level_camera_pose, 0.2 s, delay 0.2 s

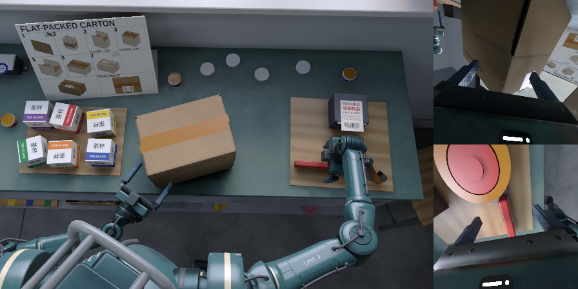R 374 1194 312, -4 100 2, -8 2 -100, 110. L -199 1125 253, 56 0 83, -83 -1 56, 110. Base. Camera 1265, 0 95 30, 100 0 0
R593798328496600502492502400110 L450781313556500583417499556110 B500500500

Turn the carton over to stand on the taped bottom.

R582789328473596509487506401110
